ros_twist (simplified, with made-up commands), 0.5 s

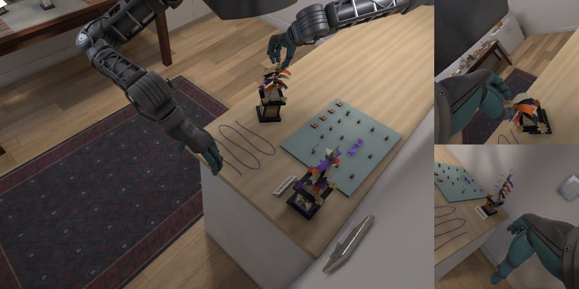R 412 -385 1016, 1 0 -100, 78 63 0, 96, tips 15 -12 123, 21 106 124, 4 106 125, -13 107 122. L 192 11 1053, -1 -2 -100, 100 -1 -1, 27, tips 15 -25 125, 24 -68 125, 6 -68 125, -10 -41 66. Base. Camera 815 -533 1612, -55 28 -79, 43 90 1

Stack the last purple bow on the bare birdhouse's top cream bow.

right_twist: {linear: {x: 0.000, y: 0.000, z: 0.000}, angular: {x: 0.00, y: 0.00, z: 0.00}}
right_gripper: {position: 0.096}
right_thumb: {thumb_x: 0.000, thumb_y: 0.000, thumb_z: 0.000}
right_index: {index_x: 0.000, index_y: 0.000, index_z: 0.000}
right_middle: {middle_x: 0.000, middle_y: 0.000, middle_z: 0.000}
right_ring: {ring_x: 0.000, ring_y: 0.000, ring_z: 0.000}
left_twist: {linear: {x: 0.027, y: 0.014, z: 0.099}, angular: {x: 0.04, y: -0.03, z: 0.30}}
left_gripper: {position: 0.028}
left_thumb: {thumb_x: 0.000, thumb_y: 0.000, thumb_z: 0.000}
left_index: {index_x: 0.000, index_y: 0.000, index_z: 0.000}
left_middle: {middle_x: 0.000, middle_y: 0.000, middle_z: 0.000}
left_ring: {ring_x: 0.000, ring_y: 0.000, ring_z: 0.000}
cmd_vel: {linear: {x: 0.000, y: 0.000}, angular: {z: 0.000}}
